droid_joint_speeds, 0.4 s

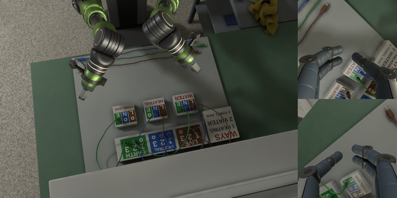R joints -12 16 108 135 87 26, 590 -246 146, 5 -36 -93, -83 51 -24, 18, tips 0 -18 146, 12 17 147, -12 17 147. L joints -25 19 105 126 96 31, 568 145 159, 3 39 -92, 83 50 24, 16, tips 0 17 145, 12 -16 147, -12 -16 146. Torso joints 547. Base. Camera 899 -114 992, -27 9 -96, 20 98 4

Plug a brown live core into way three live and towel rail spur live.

[-0.14, -0.34, 0.21, 0.06, -0.03, -0.83, 0.86, 0.000, 0.000, 0.000, 0.000, 0.000, 0.000, 0.000, 0.000, 0.000, -0.03, -0.35, 0.21, 0.15, -0.11, -0.85, 0.87, 0.000, 0.000, 0.000, 0.000, 0.000, 0.000, 0.000, 0.000, 0.000, 0.000, 0.000, 0.000, 0.000]
